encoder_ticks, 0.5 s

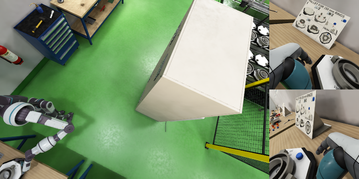R joints 73 26 -49 55 103 -68 -4, 841 -77 101, -46 62 -64, 85 52 -10, 75, tips 21 -7 153, 21 121 155, 9 54 93. L joints 21 49 -21 126 22 -53 100, 632 203 101, 37 -68 -63, -83 -55 10, 77, tips 22 8 153, 22 -125 154, 8 -54 93. Torso joints 523. Base. Camera -66 1222 1769, -32 3 -95, -21 97 11
2875,2339,1493,2668,3225,1279,1997,75,21,-7,153,21,121,155,9,54,93,2282,2601,1810,3481,2296,1443,3183,77,22,8,153,22,-125,154,8,-54,93,523,0,0,2048

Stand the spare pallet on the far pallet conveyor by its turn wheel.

2845,2345,1509,2662,3222,1308,1969,48,21,10,153,21,105,155,9,55,93,2256,2579,1817,3449,2249,1472,3185,50,21,-9,153,21,-104,155,8,-54,93,523,0,0,2048
